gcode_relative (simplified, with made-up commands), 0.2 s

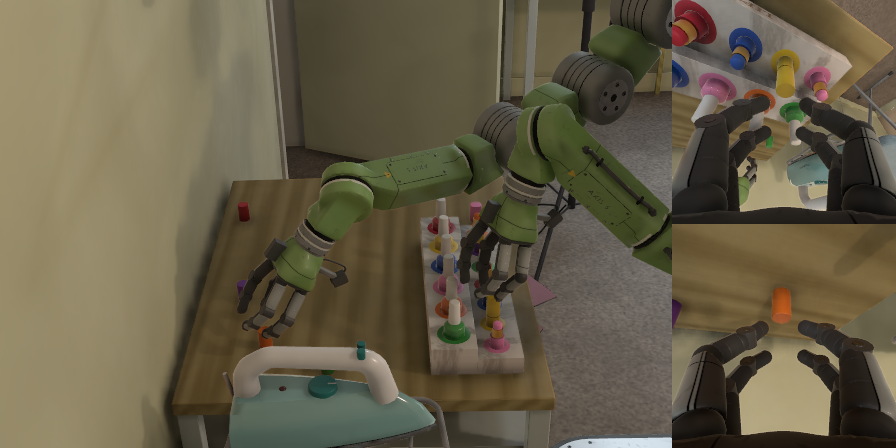R 747 160 61, 60 18 -78, -29 96 0, 29, tips 19 -23 146, 18 22 146, -18 23 146, -18 -22 146. L 394 153 113, 36 16 -92, -41 91 0, 29, tips 18 23 146, 18 -23 147, -18 -22 146, -18 22 146. Base. Camera 530 1343 946, 6 -85 -52, -100 -4 -5

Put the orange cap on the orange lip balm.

T1 G91 G1 X0.3 Y0.4 Z-0.5 A0.0 B0.0 C0.0 S29.6
T2 G91 G1 X9.8 Y1.8 Z12.5 A1.7 B-3.6 C-6.8 S29.8
